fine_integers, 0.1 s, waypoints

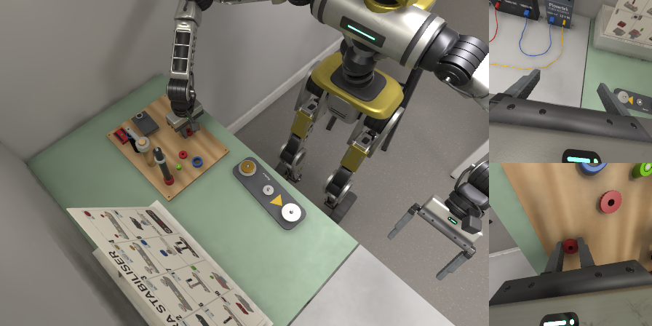R 426 -345 14, 0 0 -100, 99 -13 0, 26. L 428 383 246, 69 -6 -72, -10 -99 -1, 110. Base. Camera 824 224 1004, -38 -31 -87, -64 77 1
42602,-34536,1441,23573,20754,-16,2629,42844,38314,24551,28866,-1586,11645,11000,0,0,0

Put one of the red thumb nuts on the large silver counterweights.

42716,-33622,4141,23574,20745,-2,1780,42840,38217,24504,28808,-1645,11630,11000,33,-1,-1
